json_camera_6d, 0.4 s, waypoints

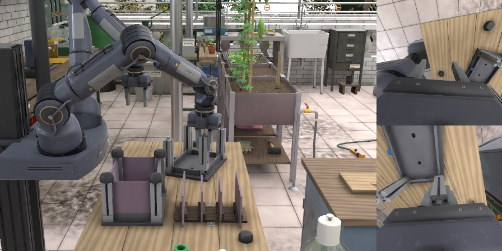R 56 73 1627, 0 96 29, 93 11 -35, 30. L -213 -92 1897, 0 96 30, 97 8 -25, 66. Base. Camera 673, 0 -96 -29
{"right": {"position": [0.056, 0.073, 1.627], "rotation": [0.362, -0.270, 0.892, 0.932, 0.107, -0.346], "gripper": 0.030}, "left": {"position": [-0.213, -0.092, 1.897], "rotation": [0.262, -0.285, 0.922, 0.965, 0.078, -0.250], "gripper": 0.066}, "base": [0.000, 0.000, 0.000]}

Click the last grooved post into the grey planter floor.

{"right": {"position": [0.057, 0.085, 1.629], "rotation": [0.371, -0.268, 0.889, 0.929, 0.110, -0.354], "gripper": 0.000}, "left": {"position": [-0.213, -0.092, 1.897], "rotation": [0.262, -0.286, 0.922, 0.965, 0.078, -0.250], "gripper": 0.066}, "base": [0.000, 0.000, 0.000]}
